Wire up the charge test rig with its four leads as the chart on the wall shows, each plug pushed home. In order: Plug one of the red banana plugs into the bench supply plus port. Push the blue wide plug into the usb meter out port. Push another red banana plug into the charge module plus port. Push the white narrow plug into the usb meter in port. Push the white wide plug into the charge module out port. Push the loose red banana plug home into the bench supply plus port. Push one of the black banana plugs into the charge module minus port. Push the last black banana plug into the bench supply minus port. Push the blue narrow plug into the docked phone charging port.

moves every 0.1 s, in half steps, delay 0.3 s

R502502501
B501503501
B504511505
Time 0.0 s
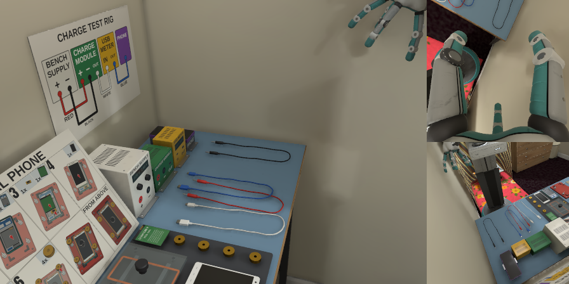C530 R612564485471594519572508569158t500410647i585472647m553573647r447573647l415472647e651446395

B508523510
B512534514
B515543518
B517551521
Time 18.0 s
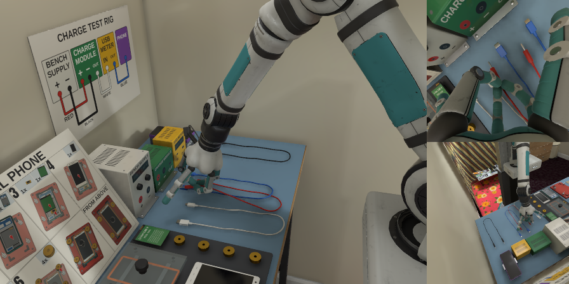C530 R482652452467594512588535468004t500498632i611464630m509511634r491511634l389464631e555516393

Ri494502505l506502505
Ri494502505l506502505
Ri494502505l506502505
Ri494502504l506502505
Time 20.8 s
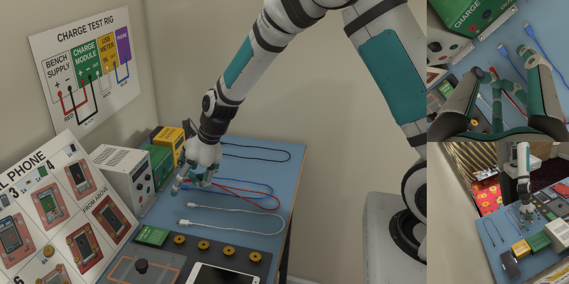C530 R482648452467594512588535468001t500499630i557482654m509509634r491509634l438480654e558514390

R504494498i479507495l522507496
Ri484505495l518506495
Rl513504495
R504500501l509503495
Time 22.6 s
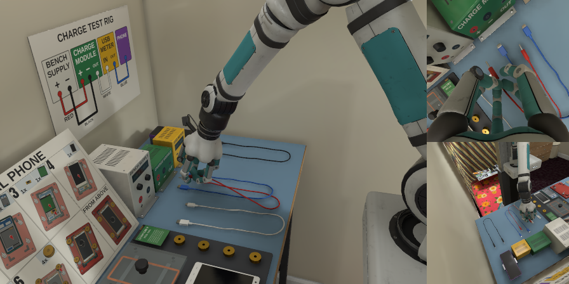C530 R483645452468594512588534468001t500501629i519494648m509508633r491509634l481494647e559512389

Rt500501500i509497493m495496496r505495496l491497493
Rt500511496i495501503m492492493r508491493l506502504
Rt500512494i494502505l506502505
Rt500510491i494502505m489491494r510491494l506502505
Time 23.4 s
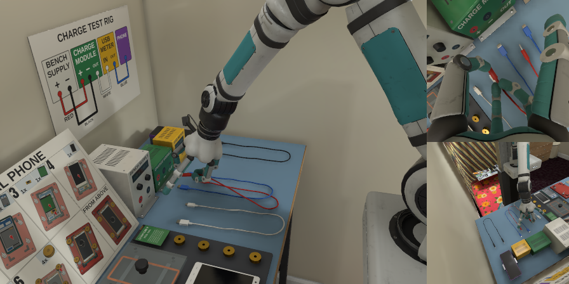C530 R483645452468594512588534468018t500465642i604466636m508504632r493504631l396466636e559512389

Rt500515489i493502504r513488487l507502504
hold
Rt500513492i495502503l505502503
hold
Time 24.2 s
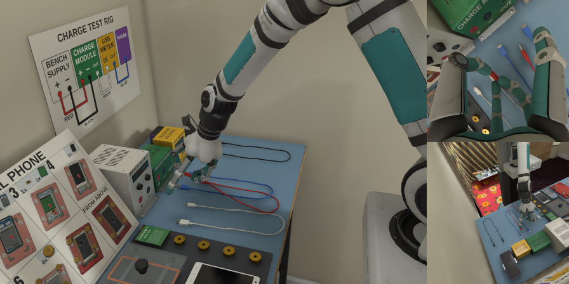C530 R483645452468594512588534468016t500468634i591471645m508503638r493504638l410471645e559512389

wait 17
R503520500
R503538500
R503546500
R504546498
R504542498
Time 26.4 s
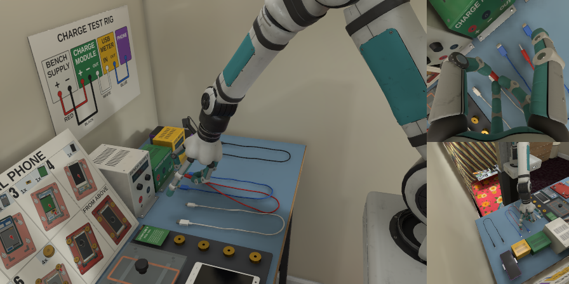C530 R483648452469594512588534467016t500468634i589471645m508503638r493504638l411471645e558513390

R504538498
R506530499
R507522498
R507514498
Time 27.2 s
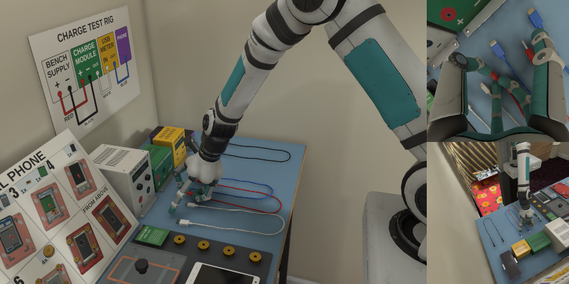C530 R483661452469594512588534468016t500468634i589471645m508503638r493504638l411471645e552520396

Rt500499500m500499500r500499500
Rt500499500m500501499r500501499
Rt500499501m501502498r499502498
Rt500499502m501503498
Rr499502498
Rt500498503m502504499r498504499
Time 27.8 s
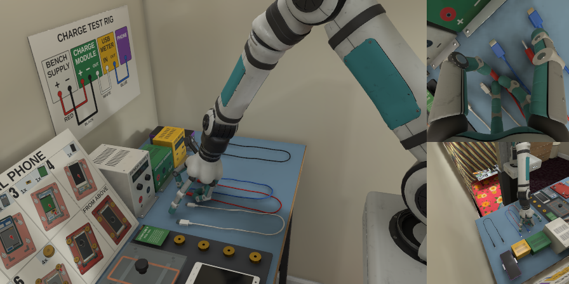C530 R483661452469594512588534468018t500468635i589471645m509502638r492504638l411471645e552520396

Rt500499502m501503500r498503500
Rt500499500i504499498m501503500r499502500l496499498
Rt500501498i513496492m500504499r500503499l487496492
Rt500501497m500506498r499505498l484495490
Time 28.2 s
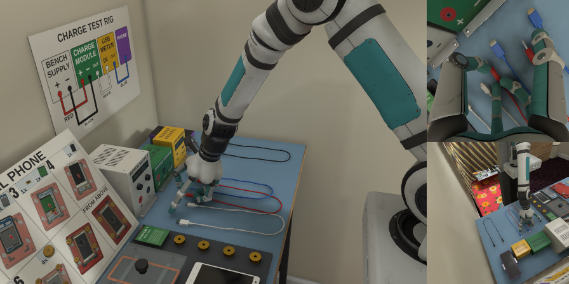C530 R483661452469594512588534468023t500466638i589471645m510506635r491507636l411471645e552520396

Rt500502497i513496492m502508498r497508498l485495490
Rt500502496i512496491m504509498r496509498l489496492
Rt500502497i510496492m503507499l492497493
Rt500502499i505498495l494498495
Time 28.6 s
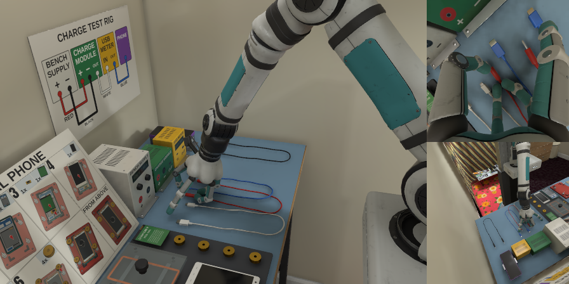C530 R483661452469594512588534468026t500466636i600468639m510511634r490511634l398467638e552520396

Rt500503500
Rt500503500i503499497
Rt500503500
R504498498t500503500
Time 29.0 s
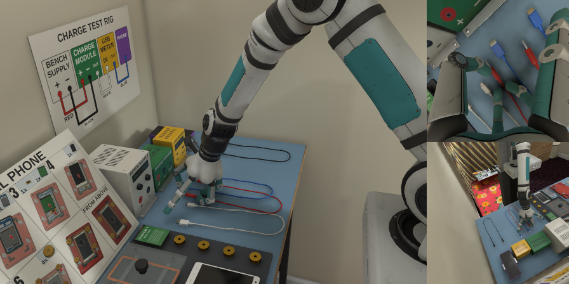C530 R483661452469594512588534468035t500469633i610464632m513518633r487519633l388464630e552520396

R504490498t500503500
R504482498t500503500
R506476499t500503500
R506480499t500503500
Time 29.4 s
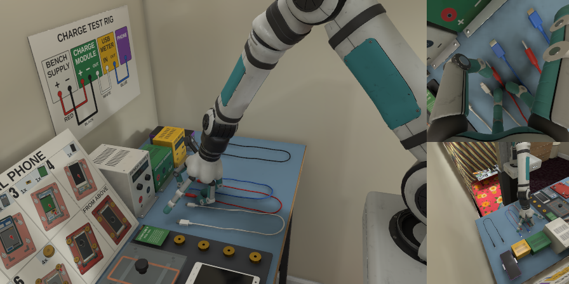C530 R482660452469594512588534468033t500473633i613463629m514519633r487519633l387464629e552520396

hold
R503500500
hold
hold
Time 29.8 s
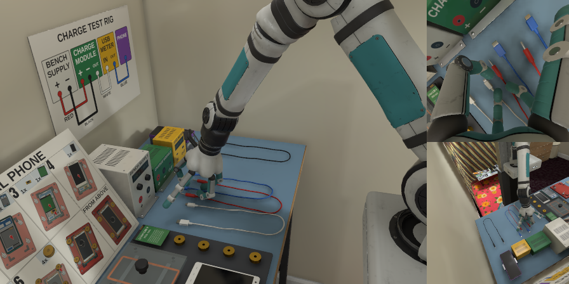C530 R483656452468594512588534467031t500477633i613463629m514519633r487519633l387464629e554518394

R498512499499498502500
R494524501
R492526501499498502500
R494522501499496502500
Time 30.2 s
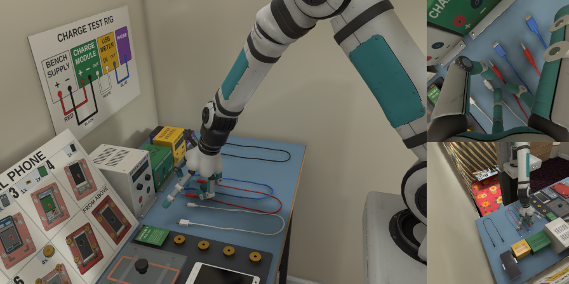C530 R482656452468594512588534468030t500477633i613463629m514519633r487519633l387464629e554518394

R498516499
R504514498
hold
hold
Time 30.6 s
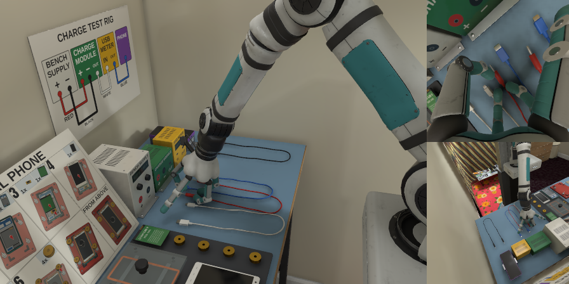C530 R480661453468594511589534469030t500477633i613463629m514519633r487519633l387464629e551521396

hold
hold
R504504498
R504506498
R504506498
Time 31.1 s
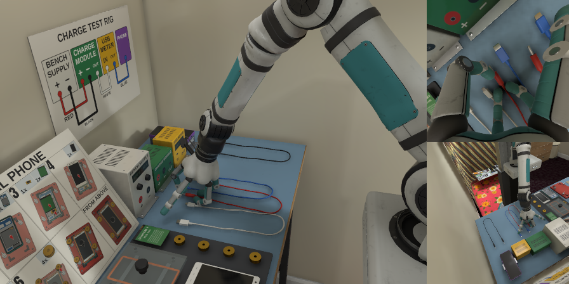C530 R480662453468594511589534469030t500477633i613463629m513519633r487519633l387464629e551522397

R504508498
hold
Rr500500501
hold
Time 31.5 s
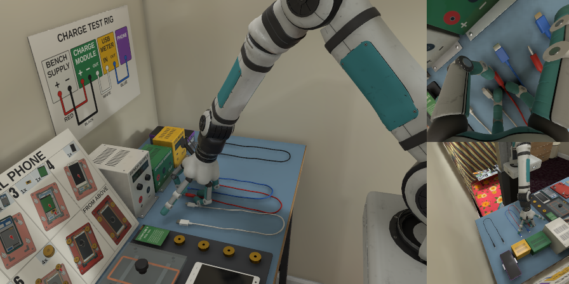C530 R480662453468594511589534469030t500477633i613463629m513518632r487519632l387464629e551522397

hold
Rt500503500m498498500r502498500
Rt500505500m497497500r503496500
Rt500505500
Rt500505500m497497500r503496500
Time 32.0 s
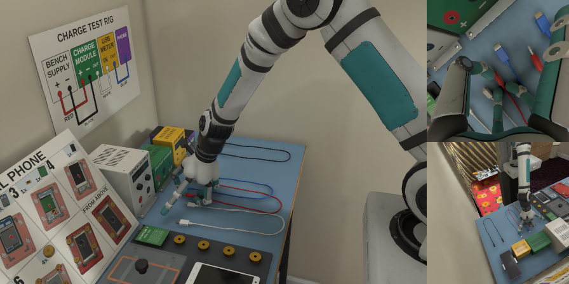C530 R480662453468594511589534469029t500477633i613463629m514518632r487518633l387464629e550522397

R504508498t500505500m497497501r503496500
Rt500505500m497497501r503496500
Rt500505500m497497500r503496500
Rt500505500m497496500r501500500
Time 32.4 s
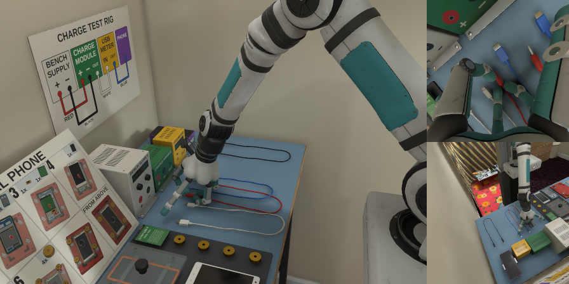C530 R480662453468594511589534469020t500483633i613463629m512515632r489515633l387464629e550522397

Rm499500499r500500499
Rt500504501
hold
Rt500503502
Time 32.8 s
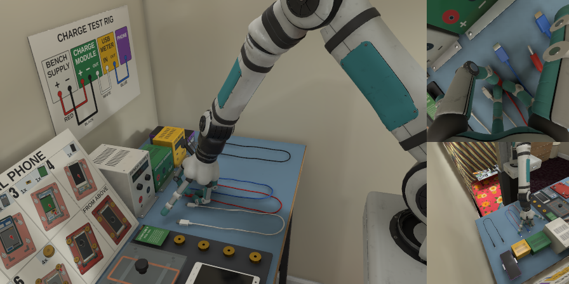C530 R480662453468594511589534469012t500489631i613463629m510513633r491512634l387464629e550522397

Rt500499502
Rt500499500i498501502m497497497r503497497l501500501
Rt500502498i494502505m495494495r505494495l504501504
Rt500505496m494493494r506492493l507502506
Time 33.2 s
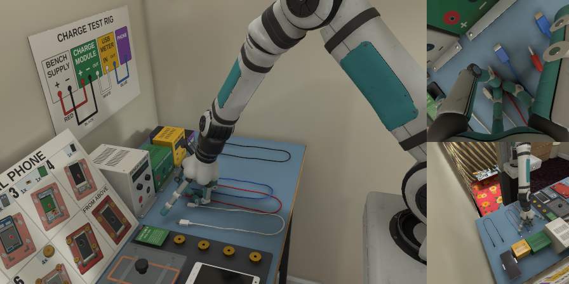C530 R480662453468594511589534469009t500495630i613463629m510513633r490513633l387464629e550522397

Ri494502505r506493494l507502506
Rt500503499i494502505m494494495l506502505
R503506500i494502505l506502505
Ri494502504l506502505
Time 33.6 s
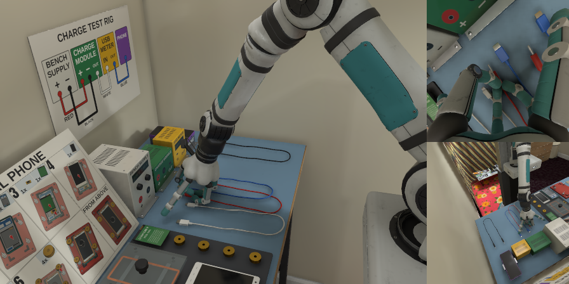C530 R480663452468594511589534469005t500497627i608465633m510511632r491510632l390464632e550522397

R504508498i494502504r507495495
Ri493502504
Ri493502504
Rt500503499i493502504
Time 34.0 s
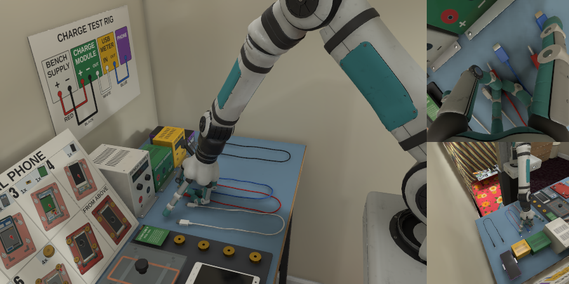C530 R480663453468594511589534469002t500499627i602467638m509509631r490509631l398467638e550522398

Ri494502503
Ri495502503
Rm494495495
hold
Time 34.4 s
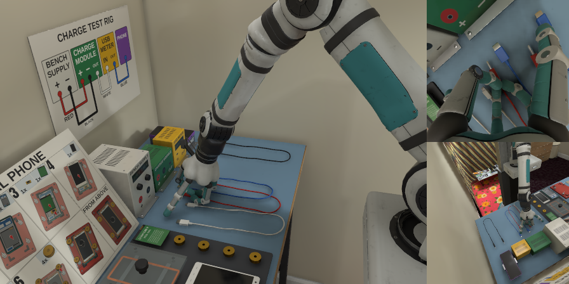C530 R480663453468594511589534469002t500499627i594469643m509509631r491508631l400468640e550522398

hold
hold
R504502498i498501501
R504496498500500503500
R504488498
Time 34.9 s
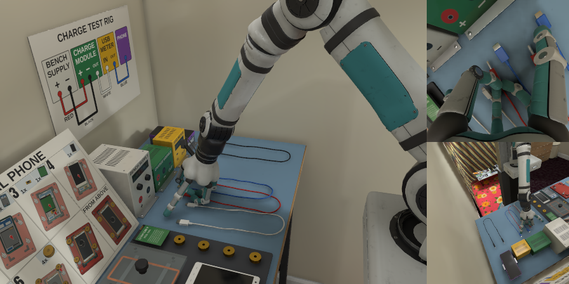C530 R480663453468594511589534469002t500499627i593470644m509509632r491508632l400468640e550522397

R504480498i498501501r507495495
R506474499t500503498m494495495
R506472499
R506466499
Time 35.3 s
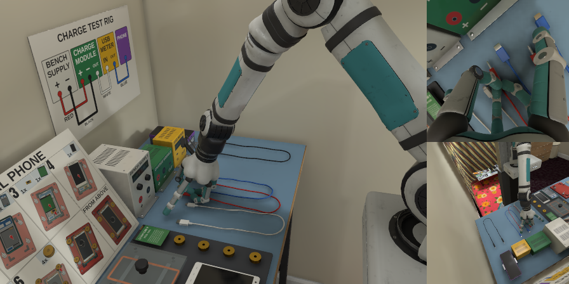C530 R480661452467594512589535470001t500499628i591470645m509509632r491508632l400468640e551521397

R504462498t500504498i499500500
R503460500
R504464498m493495494r507494494
R504476501m493494494
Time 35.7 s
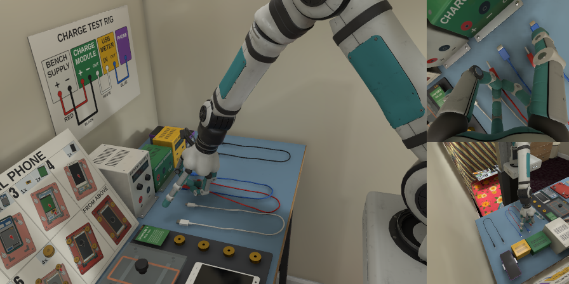C530 R480654452467594512589535470001t500499628i590471645m509509632r491508632l400468640e554518394

Rt500504497
R503500500
hold
Ri499501500l497499498
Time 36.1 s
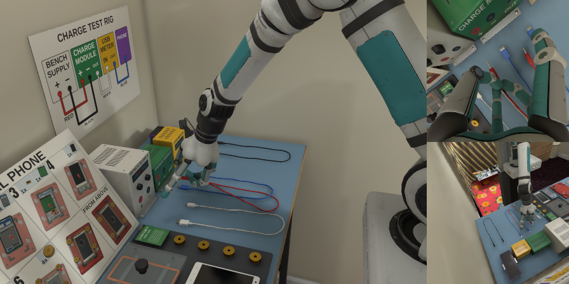C530 R480647453467594512589535469001t500499628i589471645m509509632r491508632l400468640e557514391

Ri492503503l499500499
Ri491503504l508503505
Ri491503503l508503505
Ri491503503l509503505
Ri491503503l509503505
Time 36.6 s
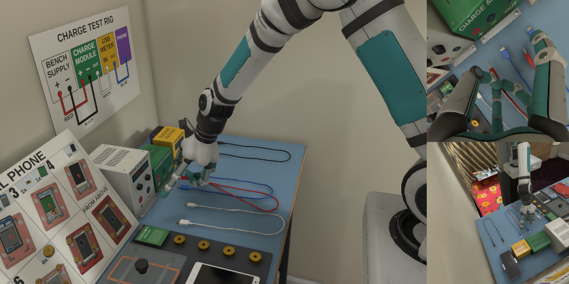C530 R480647452467594512589535469001t500499628i585473647m509509632r491508632l399467639e557514391

Ri491503502l509503504
Ri491503502l509503504
Ri491503502l509503504
Ri491503501l509503503
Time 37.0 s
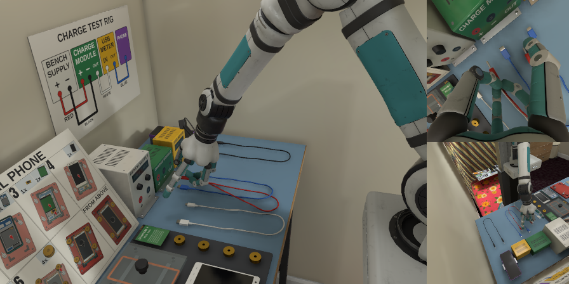C530 R480647452467594512589535470001t500499628i574476650m509509632r491508632l410471646e557514391

Ri491503501l509503503
Ri491503501l509503503
Ri491503501l509503502
Ri478507499l522507503
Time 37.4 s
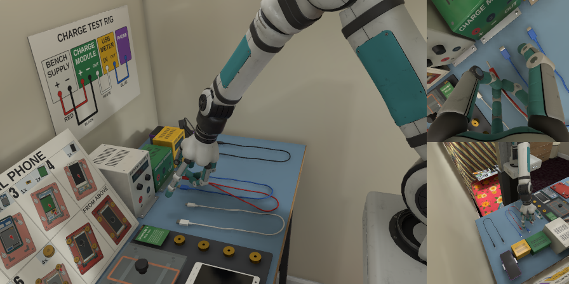C530 R480647453467594512589535469001t500499628i564480652m509509632r491508632l421475650e557514391

R504498498i478507498l522507503
R504496498i479507497l522507501
R503494500i481506496l522507499
R504494501i483505496l522507498
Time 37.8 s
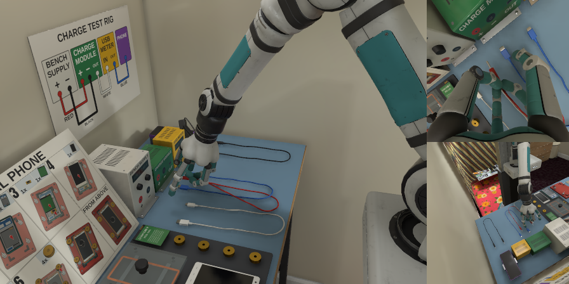C530 R480647452467594512589535469001t500499629i547485653m509509632r491508632l438480654e557514391

R506494499i485505496l521507496
R504494498l520506495
Rl514504495
Rl510503495
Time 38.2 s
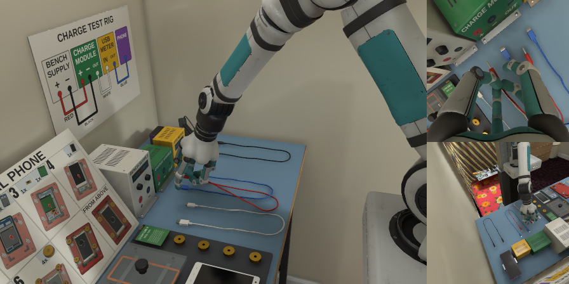C530 R480646453467594512589535469001t500500629i525492648m509509633r491509633l464488654e557514390

hold
hold
hold
hold
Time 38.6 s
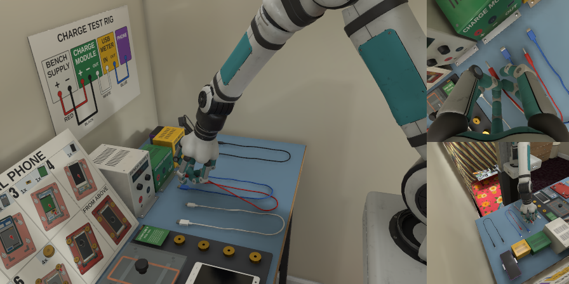C530 R480645452467594512589535470000t500501627i518494647m509508632r491508633l481494648e558513390

hold
R504496481495500504500
R504494461488500509500
R502494440478502516500
R502500427472504521500
R496518425471506526500
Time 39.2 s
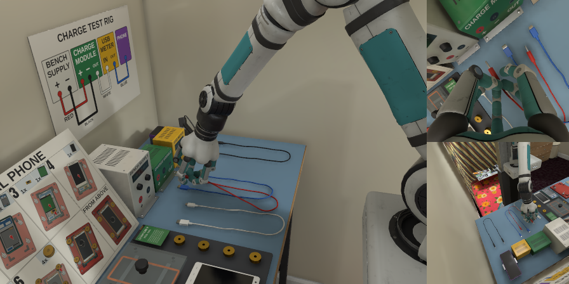C530 R480645450466593509588536468000t500501627i518494646m509508632r491508633l482494646e558513389

R488532432470508527500
R472536457475508527500
R456534489485508526500
R456528505494504518500
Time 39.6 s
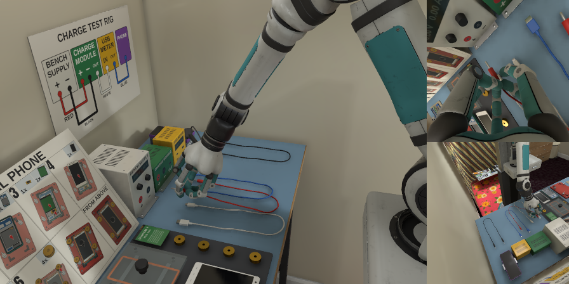C530 R478646434451587493580542458000t500501627i518494646m509508632r491508633l482494646e560511388

R466520509498500509500
R481510506
hold
hold
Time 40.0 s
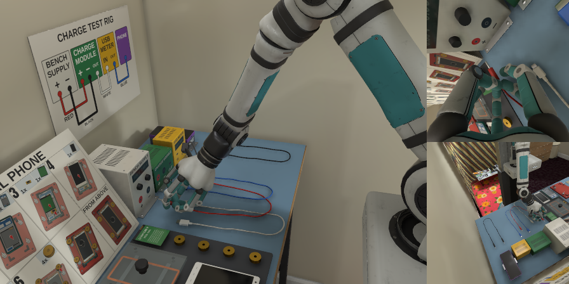C530 R469653432438578488571549450000t500500627i518494646m509508632r491508633l482494646e554518394

hold
hold
R490504503
R478504506500502500500
R472504507
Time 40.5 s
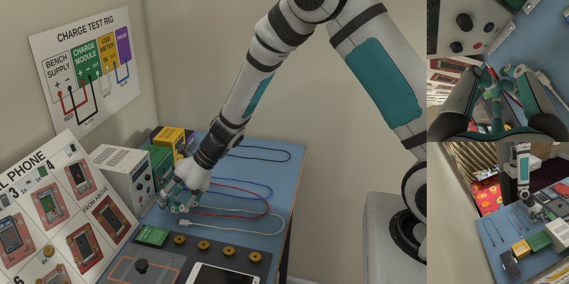C530 R467653432437577488571550450000t500500627i518494646m509508632r491508633l482494646e552519395

R475504507500502500500
R482504504
R490500503
hold
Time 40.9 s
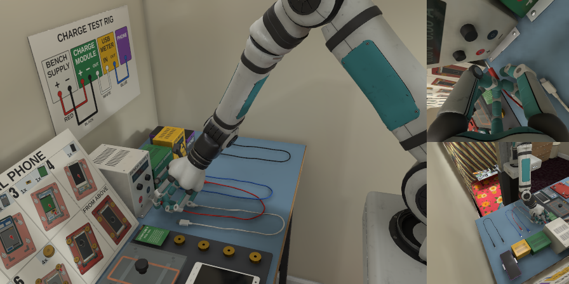C530 R462654434437577488571550450000t500500627i518494646m509508632r491508633l482494646e550521396

hold
R504502498
hold
hold
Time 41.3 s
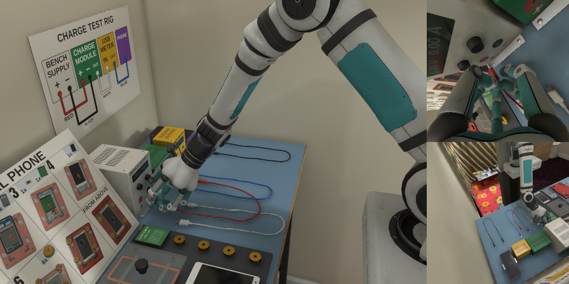C530 R459654435438577489571550450000t500500627i518494646m509508632r491508633l482494646e549523396

R501500498
R498502499
R498502499
R498502499
R498500499
R498500499
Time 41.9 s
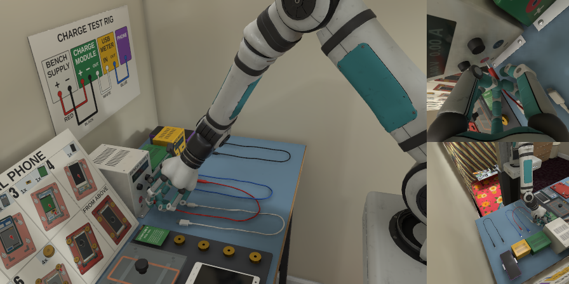C530 R458654435437577489571550449000t500500627i518494646m509508632r491508633l482494646e548523396

R497500500
R497498500500502503500
R497498500
R497498500502502504500
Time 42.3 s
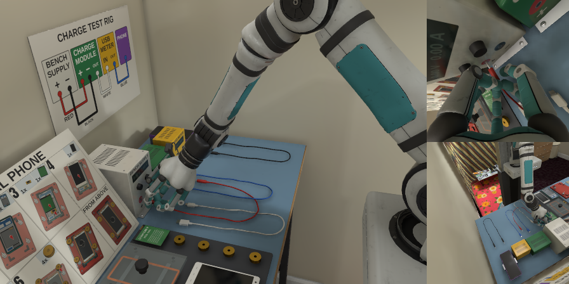C530 R457654435438577489571550449000t500501627i518494646m509508632r491508633l482494646e548523396

hold
hold
hold
hold
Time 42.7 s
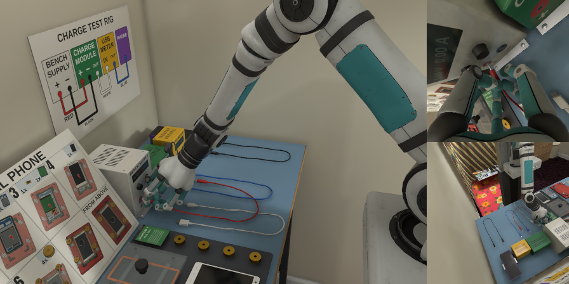C530 R456654436436576490569551449001t500501627i518494646m509509633r491508633l482494646e548523396

hold
hold
hold
hold
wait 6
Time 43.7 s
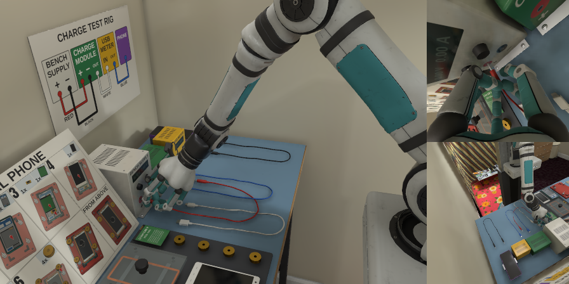C530 R456654436436576490569551449001t500501627i518494646m509509633r491508633l482494646e548523396

hold
hold
hold
hold
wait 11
